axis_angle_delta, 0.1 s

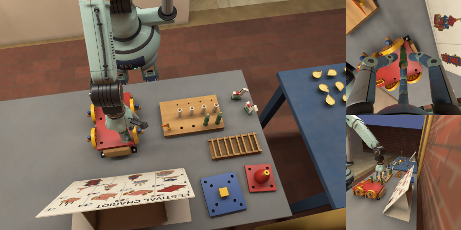R 468 -27 139, 1 1 -100, 50 -87 -1, 29, tips 0 -23 146, 19 11 146, -19 11 146. Base. Camera 854 90 968, -45 7 -89, 16 99 -1

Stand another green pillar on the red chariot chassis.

position: 0.0 0.0 0.9; gripper: 2.9; thumb: 0.0 0.0 0.0; index: 0.1 0.0 0.0; middle: -0.1 0.0 0.0
